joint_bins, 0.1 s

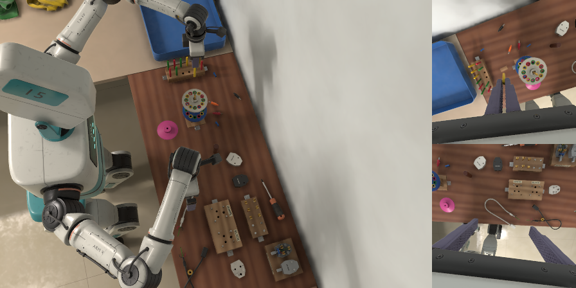R joints 119 45 -92 104 -65 103 -119, 410 -200 311, 0 0 -100, 0 -100 0, 128. L joints 124 40 -118 81 -64 90 30, 517 271 267, 0 0 -100, -9 -100 0, 7. Torso joints 291. Base. Camera 366 -513 1514, 12 34 -93, 98 -19 6

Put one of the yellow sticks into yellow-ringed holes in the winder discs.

128 128 128 128 128 128 128 255 131 121 127 125 135 128 145 0 128 128 128 128
